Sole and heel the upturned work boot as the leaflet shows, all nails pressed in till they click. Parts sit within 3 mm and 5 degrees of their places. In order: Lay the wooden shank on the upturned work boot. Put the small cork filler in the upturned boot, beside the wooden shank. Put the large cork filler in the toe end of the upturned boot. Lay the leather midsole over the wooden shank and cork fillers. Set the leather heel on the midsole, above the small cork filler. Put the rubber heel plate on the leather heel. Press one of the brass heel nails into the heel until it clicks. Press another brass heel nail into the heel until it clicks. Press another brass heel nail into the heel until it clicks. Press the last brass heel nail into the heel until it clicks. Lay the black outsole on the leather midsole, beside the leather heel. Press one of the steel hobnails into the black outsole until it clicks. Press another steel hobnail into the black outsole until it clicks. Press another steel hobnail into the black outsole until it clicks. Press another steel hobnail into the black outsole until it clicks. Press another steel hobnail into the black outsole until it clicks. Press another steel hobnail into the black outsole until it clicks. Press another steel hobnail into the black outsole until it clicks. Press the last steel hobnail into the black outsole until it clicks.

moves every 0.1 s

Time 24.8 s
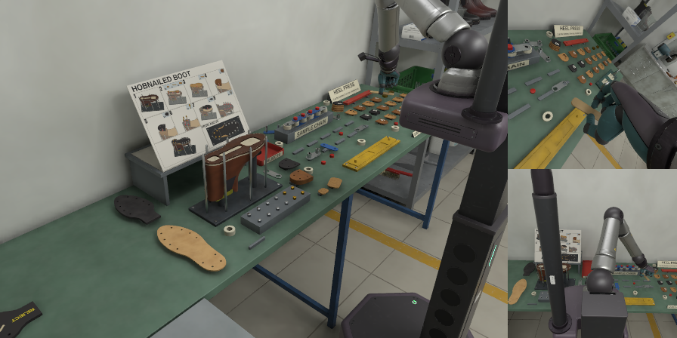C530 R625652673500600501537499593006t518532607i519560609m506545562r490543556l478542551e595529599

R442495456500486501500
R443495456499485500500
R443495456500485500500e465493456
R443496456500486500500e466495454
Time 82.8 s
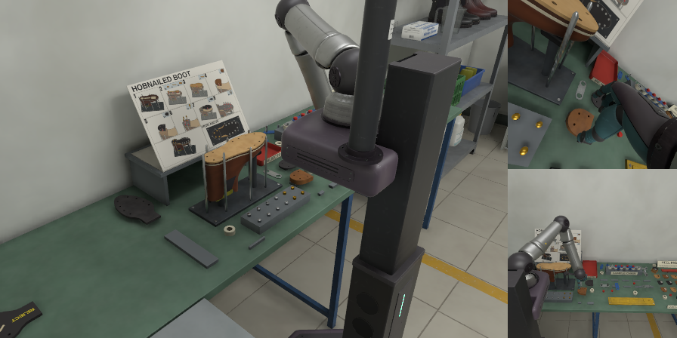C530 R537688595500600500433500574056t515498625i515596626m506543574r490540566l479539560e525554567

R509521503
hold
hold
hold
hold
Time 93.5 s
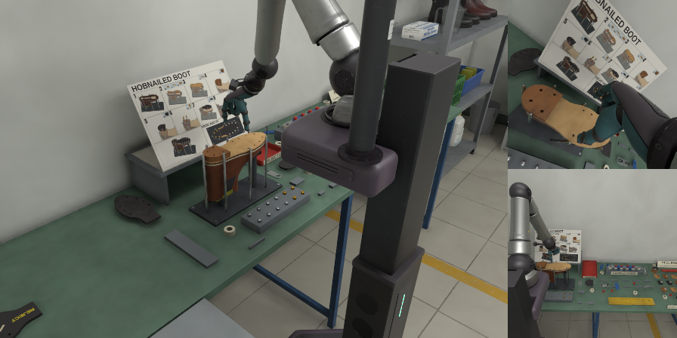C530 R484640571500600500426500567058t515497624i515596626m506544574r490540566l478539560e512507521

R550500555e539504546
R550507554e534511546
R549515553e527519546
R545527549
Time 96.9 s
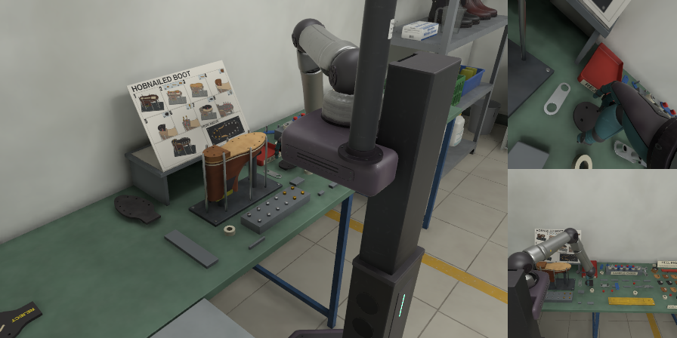C530 R528704624500600499425501566058t515497624i515596626m506544574r490540566l478539560e538572574

R500513499
R500508498
hold
hold
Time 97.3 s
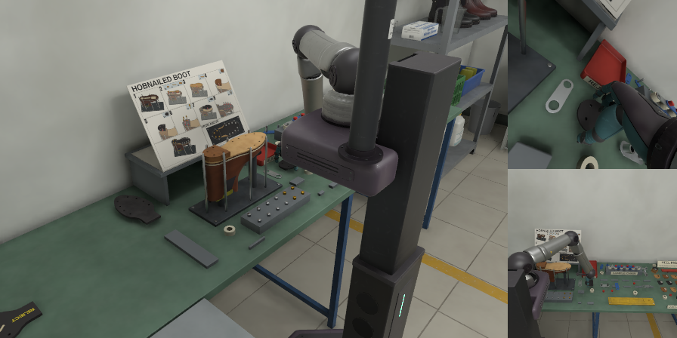C530 R528708624500600500425500566058t515497624i515596626m506544574r490540566l478539560e539576574

hold
R500499499t500505500i500496500
hold
Rt500504500i500496500
Rt500504500i500496500
Rt500504500i500496500
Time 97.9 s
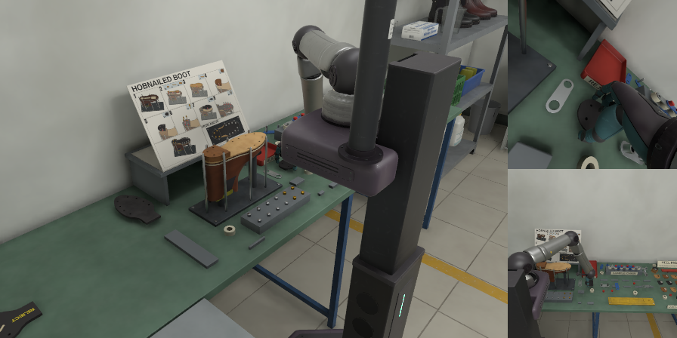C530 R528708624500600500425500566049t515503625i515591626m506544574r490540566l478539560e539576574

Rt500504500i500496500
Rt500504500i500496500
Rt500504500i500496500
Rt500503500i500497500
Rt500508500i500492500m500500498r500500498l501500498
Rt501514500i501487500m500500497r500500497
Ri501486500m500500497r500500497l501500497
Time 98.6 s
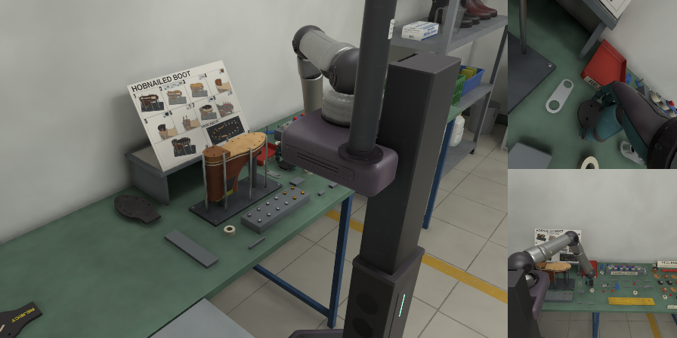C530 R528708624500600500425500566042t515508625i515586626m506544571r490540564l479539558e539576574

R500497499t501515499i501485499m500500497r500500497
R500486499m500500497r500500497l501500498
R499472498m500500497r500500497l500500498
R495456494m500500497r500500497l500500498
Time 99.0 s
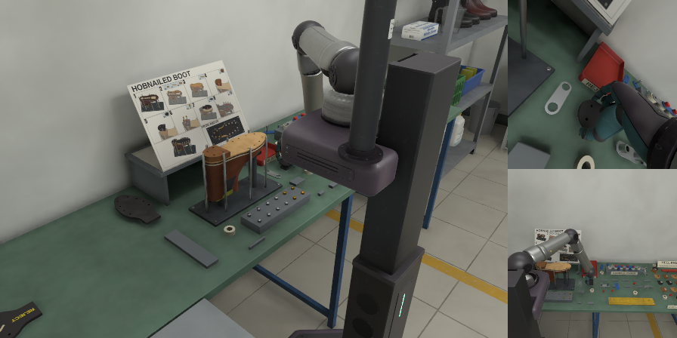C530 R528703624500600500425500566041t515508625i515585626m506544568r490540560l479540555e538573574

R491445488
R485439481m500500497r500501497l500501498
R481438476
R478439473
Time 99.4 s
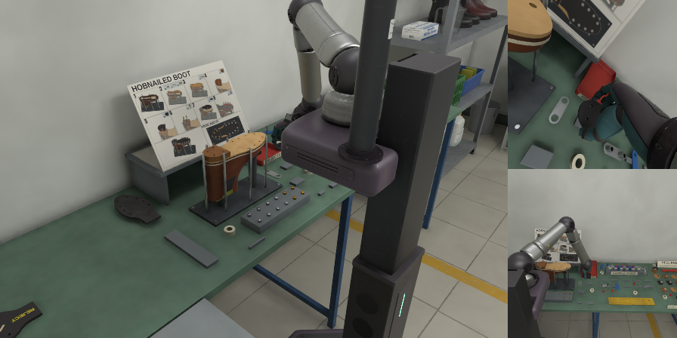C530 R523683618500600500425500566041t515508625i515585626m506544564r490541557l479541553e534554570

R477441472m500501498r500501499l500501498
R477441472
R476441472
R475443470r499501499e487446463
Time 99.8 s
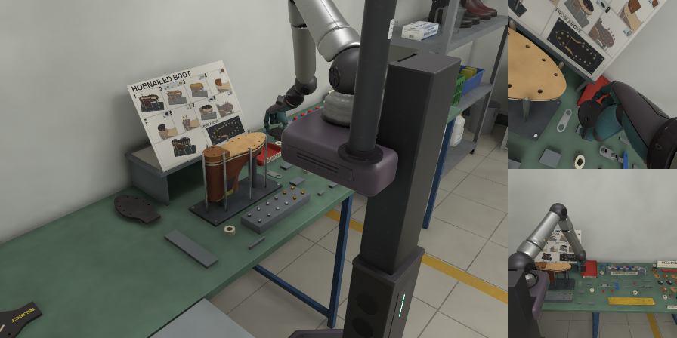C530 R515664609500600500425500567042t515508625i515585626m506545563r490542557l478541551e530534561

R472447466e488450460
R468455461500500500500
R464464457
R460475452
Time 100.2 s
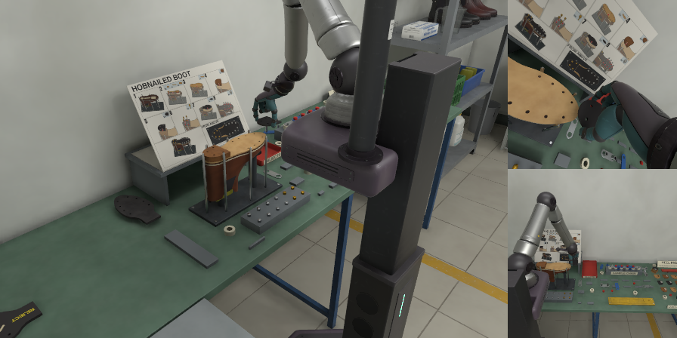C530 R504649596500600500425500567042t515508625i515585626m506545563r490542556l478541551e526518547

R458485450
R456493448
R456497448
R456499447
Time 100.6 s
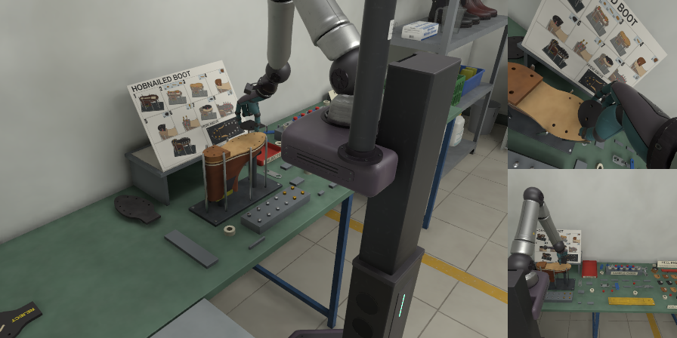C530 R490647579500600500425500566042t515508625i515585626m506545563r490542556l478541551e516513535

R456500448e461498456
R456500448e461500453
R456501448e463502450
R457504449
